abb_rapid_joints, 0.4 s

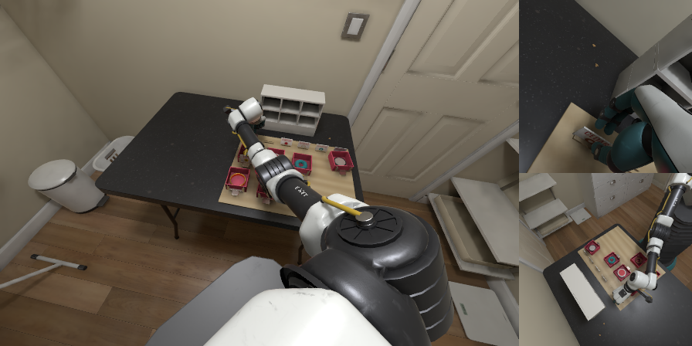R joints 50 20 44 -11 -62 42, 633 -502 794, 0 0 -100, 64 -77 0, 16, tips 15 31 124, 24 62 125, 7 62 125, -10 40 66, -22 39 59. Torso joints 295. Base. Head -40 49. Camera 88 -55 1387, 44 -42 -79, -64 -77 5
MoveAbsJ [50.1,19.7,44.0,-10.6,-62.3,42.3], vmax, fine, tool0;
g_MoveTo 16.2;
Set_thumb [15.4,31.1,124.0];
Set_index [23.9,62.3,125.4];
Set_middle [6.6,62.4,125.2];
Set_ring [-9.9,39.9,65.7];
Set_little [-21.6,39.3,59.5];
Set_torso [295.1];
Set_base [0.0,0.0,0.0];
Set_head [-40.0,49.0];

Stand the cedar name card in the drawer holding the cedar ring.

MoveAbsJ [50.2,19.5,42.7,-10.9,-61.1,42.6], vmax, fine, tool0;
g_MoveTo 11.5;
Set_thumb [15.4,35.1,124.0];
Set_index [23.9,57.3,125.4];
Set_middle [6.6,57.5,125.2];
Set_ring [-10.0,39.9,65.8];
Set_little [-21.4,39.3,59.5];
